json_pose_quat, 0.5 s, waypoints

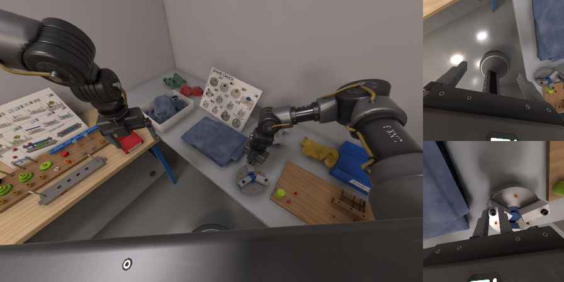R 462 -227 111, 0 0 -100, -72 -69 0, 21. L 431 238 369, 0 0 -100, 22 -97 0, 110. Base. Camera 124 -4 760, 60 -3 -80, -6 -100 0
{"right": {"position": [0.462, -0.227, 0.111], "rotation": [0.001, 0.920, -0.391, 0.000], "gripper": 0.021}, "left": {"position": [0.431, 0.238, 0.369], "rotation": [0.002, 0.994, 0.112, -0.001], "gripper": 0.110}, "base": [0.000, 0.000, 0.000]}

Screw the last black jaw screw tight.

{"right": {"position": [0.461, -0.227, 0.110], "rotation": [0.002, 0.979, 0.202, 0.000]}}
